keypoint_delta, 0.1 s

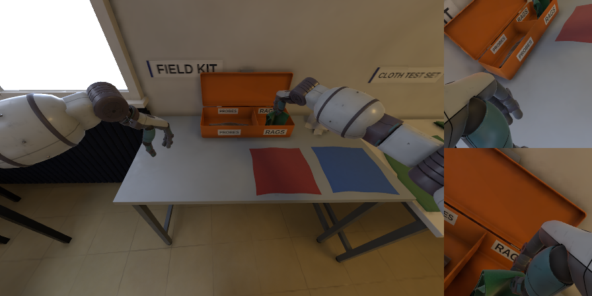R 306 483 764, 0 98 21, 0 -21 98, 0, tips 22 51 152, 31 69 155, 6 67 152. L -249 454 455, -7 99 -12, -50 -14 -85, 49, tips 22 -23 153, 30 -92 155, 6 -93 155. Base. Head 0 45. Camera 1448, 0 71 71, 100 0 0

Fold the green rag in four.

R500506504500500495500500495t502518493i499484494m500497499 L500500500498500496502501503t500500500i500500500m500500500 B500500500
